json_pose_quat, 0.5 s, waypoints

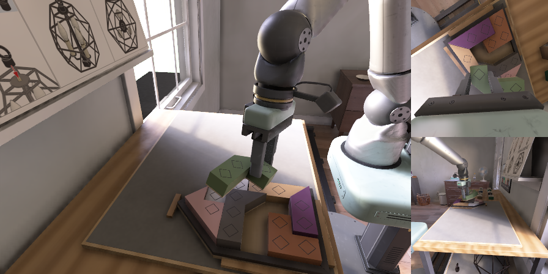R 379 350 104, 4 14 -99, 41 90 15, 38. Base. Camera 394 724 392, 21 -83 -53, -97 -23 -2
{"arm": {"position": [0.379, 0.350, 0.104], "rotation": [0.006, 0.211, 0.975, 0.074], "gripper": 0.038}, "base": [0.000, 0.000, 0.000]}

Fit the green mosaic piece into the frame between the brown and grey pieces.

{"arm": {"position": [0.349, 0.381, 0.093], "rotation": [-0.129, 0.008, 0.992, 0.007], "gripper": 0.030}}
